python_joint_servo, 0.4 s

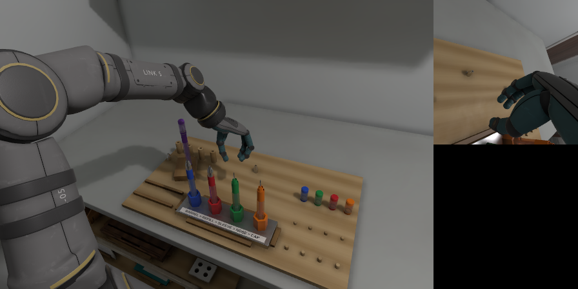R joints 118 -25 122 104 -11 52 64, 483 19 938, -16 0 -99, 62 -78 -10, 24, tips 12 21 104, 20 57 105, 5 58 105. Torso joints 492. Base. Camera 23 -215 1354, 69 42 -59, 46 -89 -9
arm.servo_j([2.052, -0.441, 2.122, 1.810, -0.191, 0.909, 1.112])
arm.gripper.move(0.024)
arm.move_thumb(0.012, 0.021, 0.104)
arm.move_index(0.020, 0.057, 0.105)
arm.move_middle(0.005, 0.058, 0.105)
torso.move(0.492)
base.move(0.000, 0.000, 0.000)

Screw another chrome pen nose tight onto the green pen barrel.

arm.servo_j([2.456, -0.461, 2.387, 1.751, 0.201, 0.659, 0.190])
arm.move_thumb(0.012, 0.021, 0.105)
arm.move_middle(0.005, 0.057, 0.106)
